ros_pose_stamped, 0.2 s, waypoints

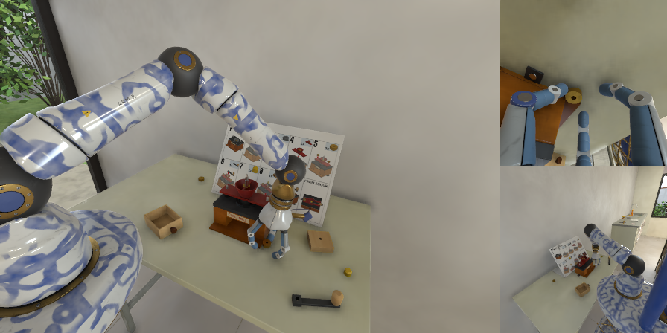R 450 -246 20, -10 12 -99, -99 -13 9, 54, tips 0 -36 146, 30 18 146, -30 17 146. Base. Camera 7 -428 530, 77 43 -47, 50 -86 3
pose: {position: {x: 0.4498, y: -0.2460, z: 0.0202}, orientation: {x: -0.748, y: 0.659, z: 0.080, w: 0.012}}
gripper: {position: 0.0541}
thumb: {thumb_x: 0.0000, thumb_y: -0.0356, thumb_z: 0.1461}
index: {index_x: 0.0303, index_y: 0.0177, index_z: 0.1461}
middle: {middle_x: -0.0298, middle_y: 0.0171, middle_z: 0.1462}
base: {forward: 0.0000, left: 0.0000, turn_left: 0.000}

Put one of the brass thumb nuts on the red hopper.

pose: {position: {x: 0.4429, y: -0.2447, z: 0.0189}, orientation: {x: -0.737, y: 0.673, z: 0.060, w: 0.009}}
gripper: {position: 0.0466}
thumb: {thumb_x: 0.0000, thumb_y: -0.0316, thumb_z: 0.1467}
index: {index_x: 0.0267, index_y: 0.0157, index_z: 0.1466}
middle: {middle_x: -0.0261, middle_y: 0.0153, middle_z: 0.1471}
base: {forward: 0.0000, left: -0.0001, turn_left: 0.000}
